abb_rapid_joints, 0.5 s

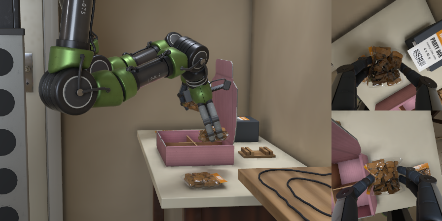R joints -14 -16 125 22 -73 119, 431 -119 109, 29 -14 -95, -36 -93 3, 46, tips 0 -32 146, 12 30 147, -12 31 147. L joints 18 11 98 34 -83 109, 586 335 118, 19 13 -97, 62 -79 1, 45, tips 0 31 146, 12 -30 147, -12 -31 146. Torso joints 658. Base. Camera -193 -1339 366, 36 92 -14, 93 -37 1
T_ROB_R: MoveAbsJ [-14.5,-16.3,124.8,22.3,-72.8,118.5], vmax, fine, tool0;
T_ROB_R: g_MoveTo 45.7;
T_ROB_R: Set_thumb [0.0,-31.9,145.7];
T_ROB_R: Set_index [11.5,30.3,146.7];
T_ROB_R: Set_middle [-11.5,31.5,147.0];
T_ROB_L: MoveAbsJ [18.5,10.8,98.4,34.2,-83.2,108.7], vmax, fine, tool0;
T_ROB_L: g_MoveTo 44.8;
T_ROB_L: Set_thumb [0.0,31.4,145.8];
T_ROB_L: Set_index [11.5,-30.5,146.7];
T_ROB_L: Set_middle [-11.5,-30.6,146.4];
Set_torso [658.0];
Set_base [0.0,0.0,0.0];

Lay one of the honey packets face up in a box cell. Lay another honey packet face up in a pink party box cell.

T_ROB_R: MoveAbsJ [-30.3,-8.8,117.0,15.3,-65.1,126.8], vmax, fine, tool0;
T_ROB_R: g_MoveTo 43.1;
T_ROB_R: Set_thumb [0.0,-30.2,145.4];
T_ROB_R: Set_index [11.5,29.1,146.6];
T_ROB_R: Set_middle [-11.5,30.0,146.8];
T_ROB_L: MoveAbsJ [12.4,0.6,111.3,42.9,-101.7,88.3], vmax, fine, tool0;
T_ROB_L: g_MoveTo 42.5;
T_ROB_L: Set_thumb [0.0,30.0,145.5];
T_ROB_L: Set_index [11.5,-28.5,146.4];
T_ROB_L: Set_middle [-11.5,-30.1,146.3];
Set_base [0.1,0.0,0.0];
